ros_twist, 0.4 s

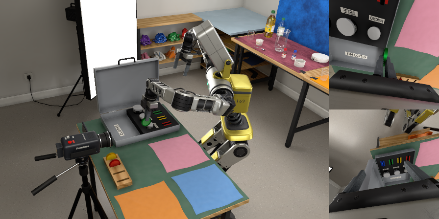R 267 -176 283, 22 13 -97, -49 87 0, 110. L 450 154 143, 15 9 -98, -46 89 0, 7. Base. Camera 350 1597 1130, 0 -84 -54, -100 -2 3

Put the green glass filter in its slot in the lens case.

right_twist: {linear: {x: 0.000, y: 0.000, z: 0.000}, angular: {x: 0.00, y: 0.00, z: 0.00}}
right_gripper: {position: 0.110}
left_twist: {linear: {x: -0.053, y: -0.211, z: 0.002}, angular: {x: 0.00, y: 0.00, z: 0.00}}
left_gripper: {position: 0.000}
cmd_vel: {linear: {x: 0.000, y: 0.000}, angular: {z: 0.000}}
